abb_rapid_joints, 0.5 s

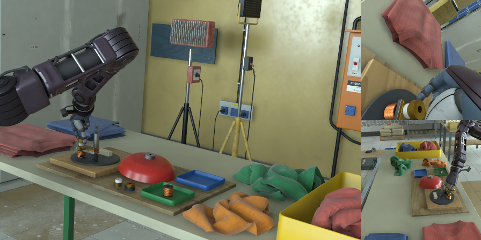R joints 120 23 -134 111 66 -23 35, 499 3 102, 23 -12 -97, 41 91 -1, 19, tips 13 18 104, 13 61 106, 5 37 61, -8 34 53, -18 33 48. Torso joints 568. Base. Camera -644 -1062 505, 84 51 -20, 53 -84 7
MoveAbsJ [119.7,22.9,-133.9,111.2,66.1,-22.8,35.4], vmax, fine, tool0;
g_MoveTo 18.5;
Set_thumb [12.5,17.9,104.0];
Set_index [13.0,61.4,105.9];
Set_middle [5.0,36.8,60.6];
Set_ring [-8.1,33.8,53.3];
Set_little [-18.2,33.1,47.8];
Set_torso [568.2];
Set_base [0.0,0.0,0.0];

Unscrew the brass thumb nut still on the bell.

MoveAbsJ [114.4,10.5,-122.7,108.4,65.1,-70.6,92.8], vmax, fine, tool0;
g_MoveTo 18.9;
Set_thumb [13.1,18.0,104.0];
Set_index [13.0,61.3,105.9];
Set_middle [4.7,37.0,62.2];
Set_ring [-8.2,33.8,54.7];
Set_little [-18.1,32.9,49.1];
Set_torso [566.5];
Set_base [0.1,0.0,0.0];
